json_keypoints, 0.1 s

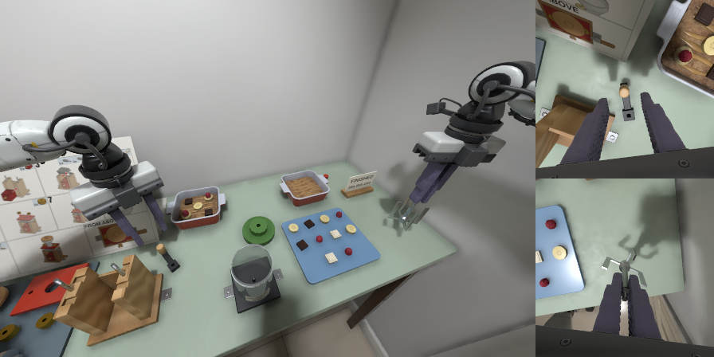R 495 -375 1000, 0 0 -100, 1 -100 0, 9. L 408 293 949, 0 1 -100, 77 -64 -1, 44. Base. Camera 156 2 1317, 79 2 -62, 3 -100 0
{"right": {"points": [495.3, -375.4, 1119.7, 495.0, -360.7, 999.7, 495.4, -389.7, 999.7]}, "left": {"points": [408.8, 292.1, 1068.9, 432.9, 272.3, 948.7, 383.8, 313.4, 949.2]}, "base": [0.0, 0.0, 0.000]}

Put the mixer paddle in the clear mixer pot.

{"right": {"points": [481.2, -338.7, 1140.7, 480.4, -328.5, 1020.7, 481.9, -348.7, 1020.7]}}
